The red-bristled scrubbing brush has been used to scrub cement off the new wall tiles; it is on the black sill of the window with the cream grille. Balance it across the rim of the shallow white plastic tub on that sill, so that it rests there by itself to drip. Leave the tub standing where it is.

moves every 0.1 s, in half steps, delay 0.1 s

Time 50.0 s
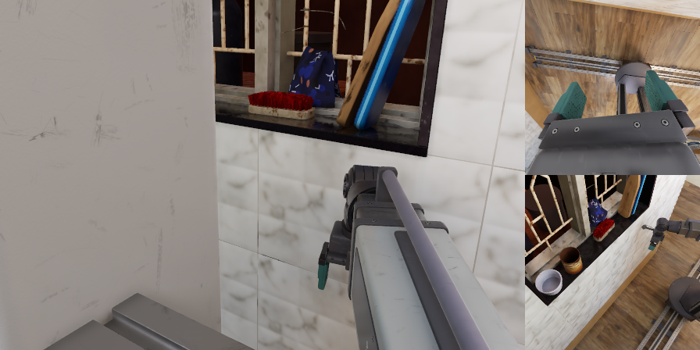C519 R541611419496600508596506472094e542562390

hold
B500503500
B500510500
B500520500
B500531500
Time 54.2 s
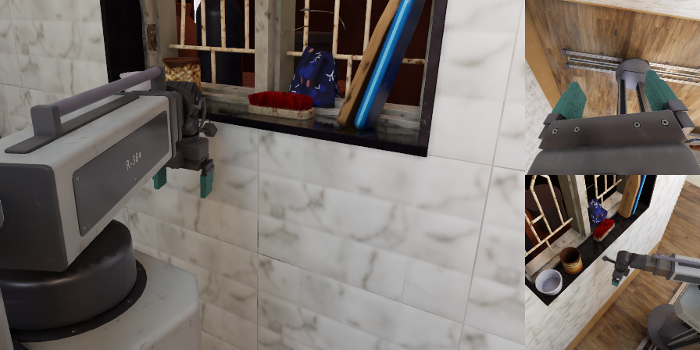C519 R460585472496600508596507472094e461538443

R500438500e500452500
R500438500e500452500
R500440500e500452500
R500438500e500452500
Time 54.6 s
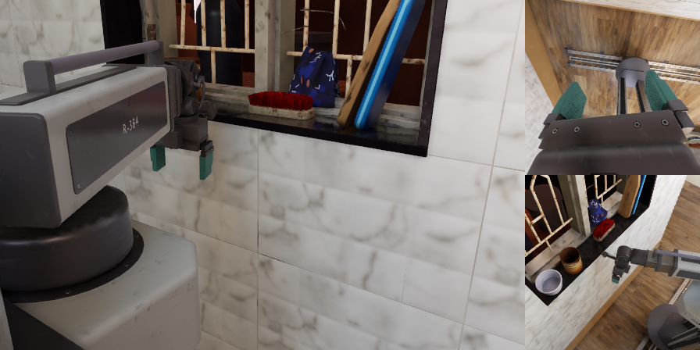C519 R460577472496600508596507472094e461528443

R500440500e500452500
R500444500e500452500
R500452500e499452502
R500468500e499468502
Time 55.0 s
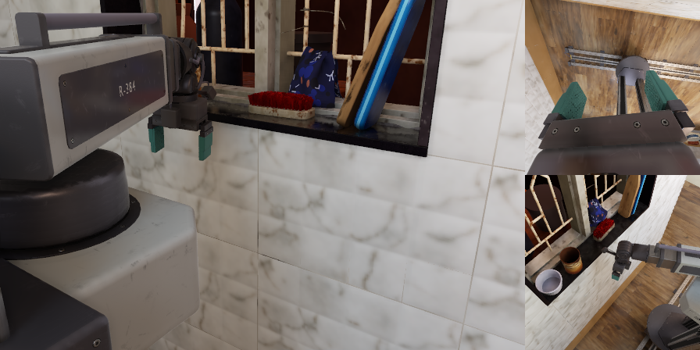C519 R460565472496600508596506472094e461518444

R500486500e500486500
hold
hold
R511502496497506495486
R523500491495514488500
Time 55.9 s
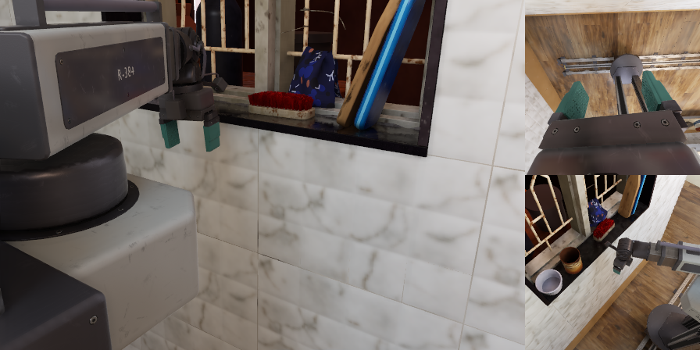C519 R469562469512599502589490455081e461514443

R571478471494548454500
R568470468498548452500
R565466468502548450500
R563460471505546450500
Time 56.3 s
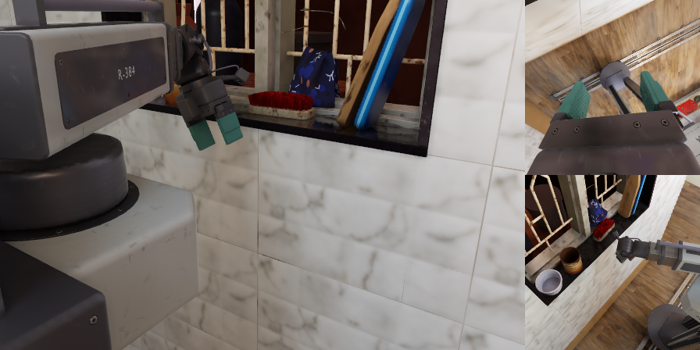C519 R483558463540591489562464430080e462514443

R559456482508546450500
R556452492510544451500
R551450504512540448500
R549446512513540446500
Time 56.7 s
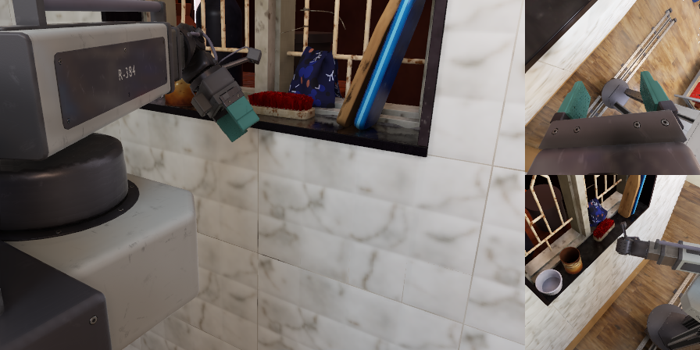C519 R494552459560577479528455415080e462514445

R543444523516538446500
R541440532519536446500
R538438539522532445500
R534436547523530444500
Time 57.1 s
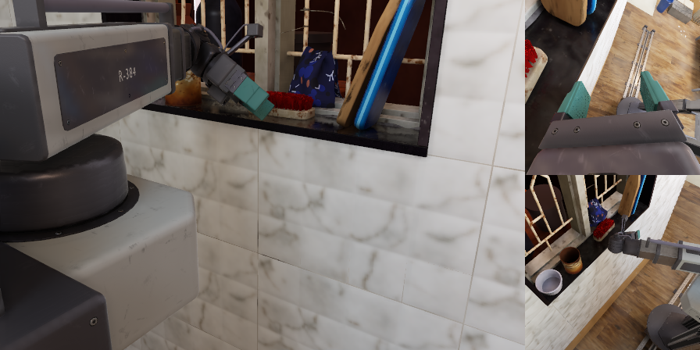C519 R504540463578552465483464408080e464514455

R531434562525528442500
R528438576523524447500
R522454580518516460500
R516472578511510478500
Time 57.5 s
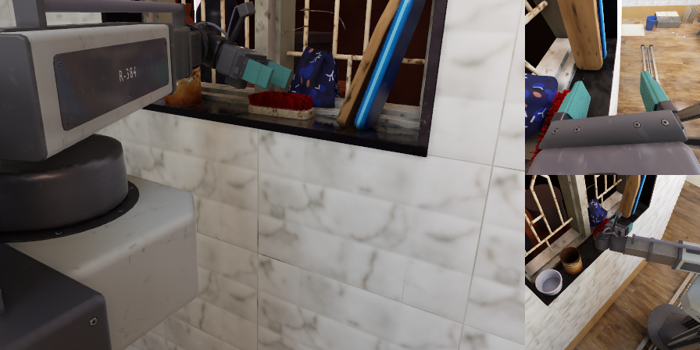C519 R511528474585528456457491410080e466514471

R510486560505504491500
R506494539
hold
R501500506
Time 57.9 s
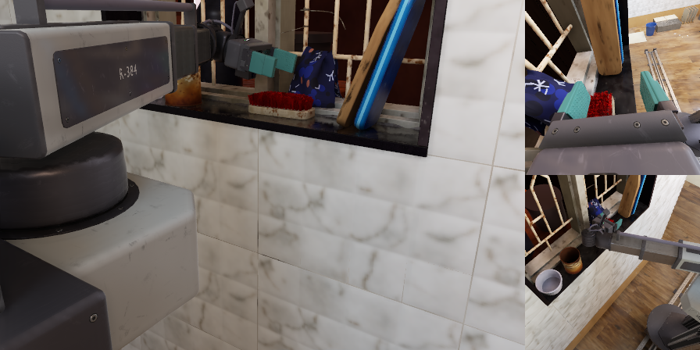C519 R513524487586521453452500412080e468514485

hold
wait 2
R501508506503498503500
R501516511504496508500
R499530520507494516500
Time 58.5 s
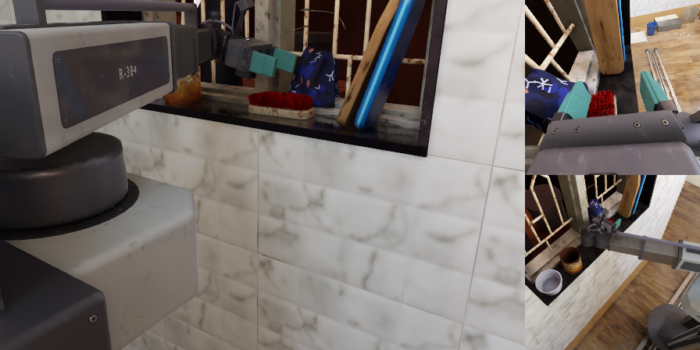C519 R513525488586522454453500412080e468514485

R498540527511490522500
R496546530514490524500
R493546528512490526500
R488548527511492527500
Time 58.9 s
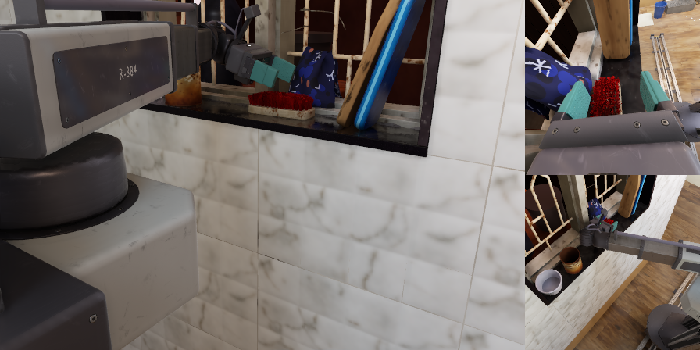C519 R513531493585536461458500409080e469514487

R487546525511492527500
R485538521509494523500
R486528514509496518500
R488520508507498514500
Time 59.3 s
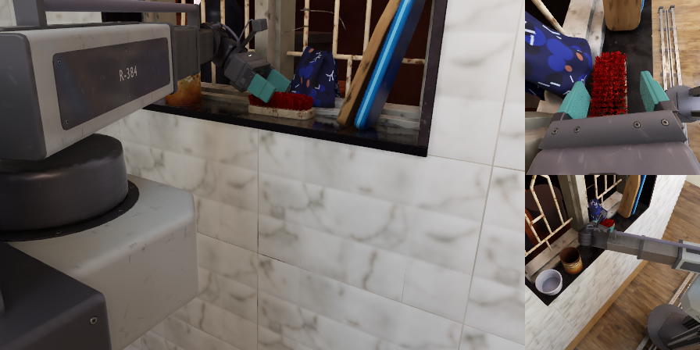C519 R510540498578553468463499407080e469514488

R492514504505500509500
R495508496
R496502489
R494500482
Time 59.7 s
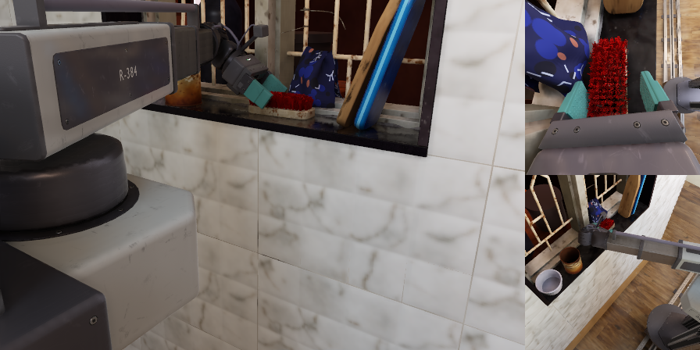C519 R508543498575559470463500407080e469514488

R491500480
R491500482
R495500488
R498500493
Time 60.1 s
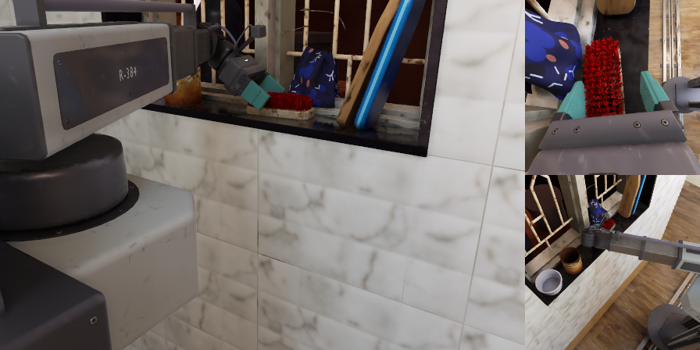C519 R507543495575560471463500407080e468514484

hold
hold
hold
R502500507
R503502513500500503500
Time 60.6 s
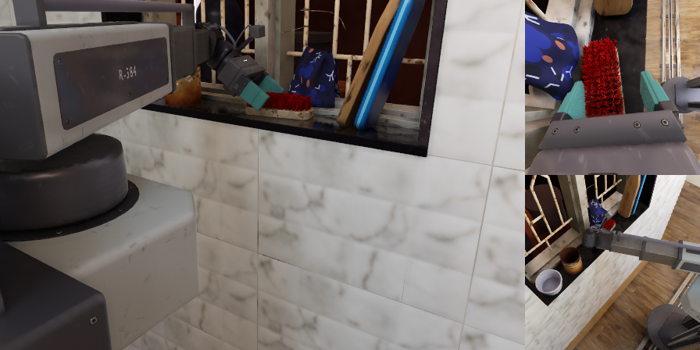C519 R507543494575560470463500407080e468514484

R500508516502502507500
R494514516502502510500
R488516514505502512500
R487516510505500512492
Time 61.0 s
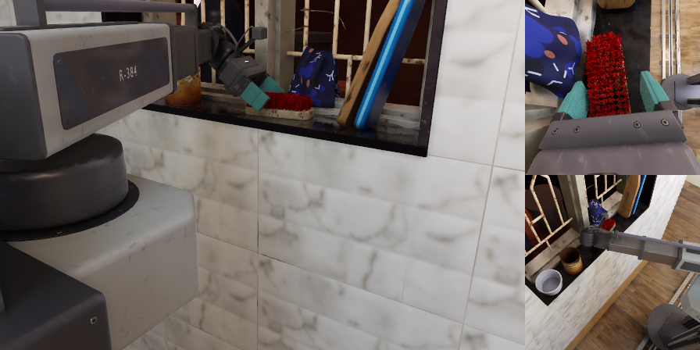C519 R506544497572562470462500407080e469514486

R488514505505500509500
R492510504504500508500
hold
hold
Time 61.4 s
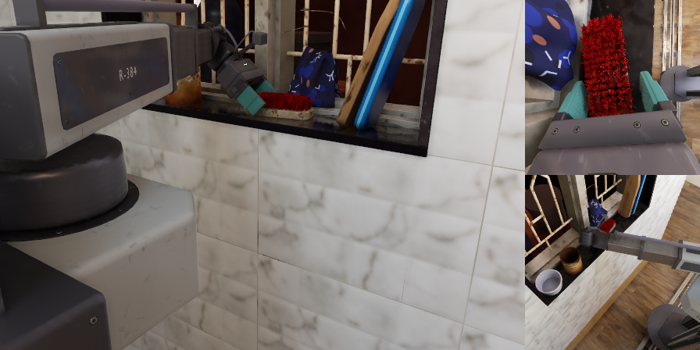C519 R504547498568568472462500407074e468514487

R500500500
R500500500500500500460
R500500500500500500460
R500500500500500500460
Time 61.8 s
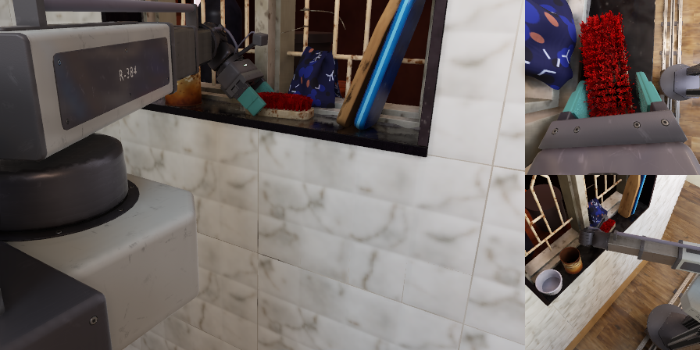C519 R504548498567569472462500407063e469514487

R500500500500500500460
R500500500500500500490
R500500500500500500490
R500500500500500500490
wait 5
R500496500
R500482500e500482500
R500464500e500466500
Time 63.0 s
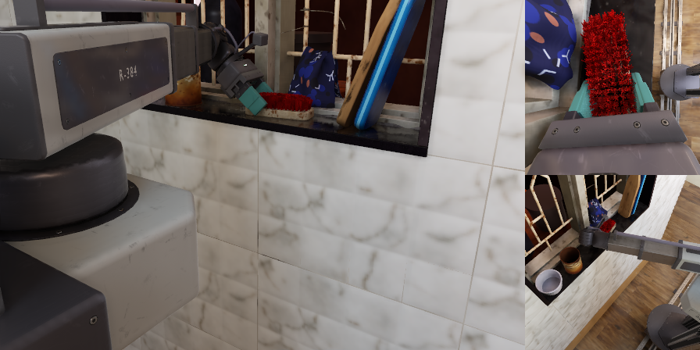C519 R504547498567569472462500407055e469514487

R500448500e497454500
R500440500e496452502
R500440500e496452502
R500440500e497452500
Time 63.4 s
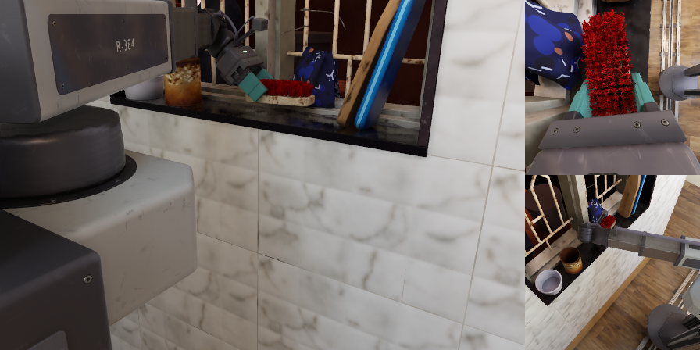C519 R504539498568568472462500407055e468506487

R498448499e498452499
R498462499e503458497
hold
hold
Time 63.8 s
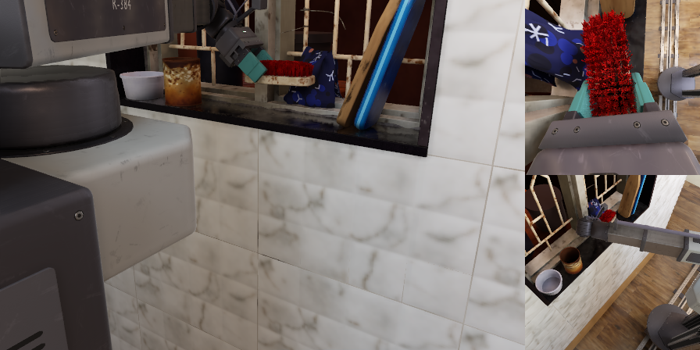C519 R504529498567568472462500407055e468496487

hold
hold
hold
R488500493
